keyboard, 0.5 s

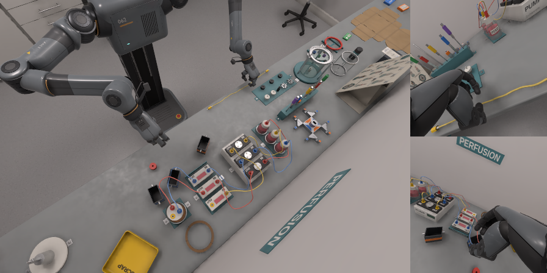R -131 703 308, 21 97 14, 57 -1 -83, 33, tips 17 22 124, 26 71 125, 6 71 125, -13 40 67. L 322 968 793, -1 100 1, -74 -1 68, 9, tips 18 -28 107, 26 -64 109, 6 -44 75, -13 -40 67. Base. Camera 1780, 5 92 40, 100 -6 0

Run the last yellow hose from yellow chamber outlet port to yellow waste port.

L> d3 f32 s4 l1
